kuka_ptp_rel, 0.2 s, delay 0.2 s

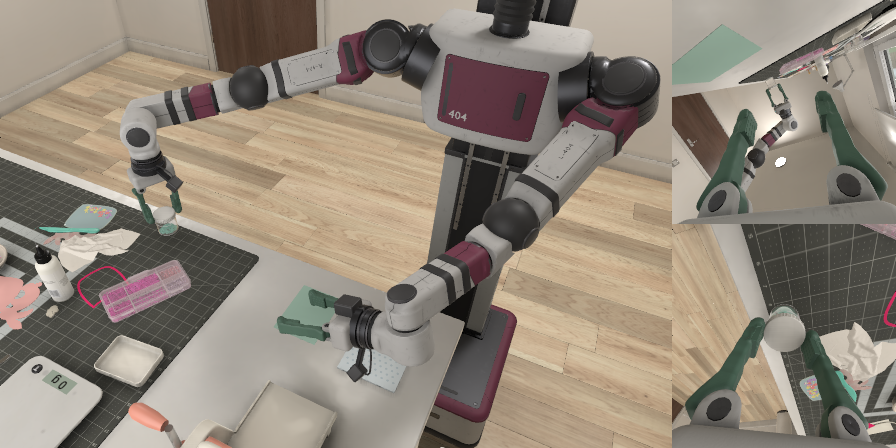R joints 32 65 23 -127 83 68, 384 -611 819, 0 0 -100, 89 -46 0, 48. L joints 56 -13 36 71 -70 84, 517 -173 857, -6 -95 -30, 97 -12 19, 75. Torso joints 712. Camera 988 136 1563, -66 -34 -67, -45 89 0

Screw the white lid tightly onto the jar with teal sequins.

R: PTP_REL {A1 -0.94, A2 0.19, A3 1.64, A4 0.60, A5 0.46, A6 0.86}
R: GRIP(65.0)
L: PTP_REL {A1 -0.90, A2 -0.08, A3 1.71, A4 -0.64, A5 -0.47, A6 0.80}
